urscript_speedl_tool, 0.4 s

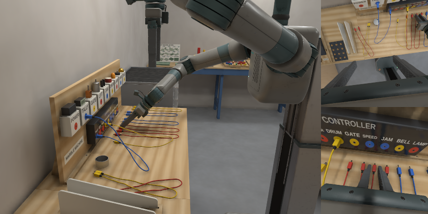R -202 557 1347, -70 71 7, 11 0 99, 24. L -18 127 891, 0 100 0, 8 0 100, 128. Base. Camera 583, 0 31 95, 100 -1 0

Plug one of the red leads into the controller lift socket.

speedl(in_tool([-0.005, 0.000, 0.010, 0.00, 0.00, 0.00]), a=5) # right
rq_move(208) # right
speedl(in_tool([0.000, 0.000, 0.000, 0.00, 0.00, 0.00]), a=5) # left
rq_move(0) # left
set_base([0.000, 0.000, 0.000])
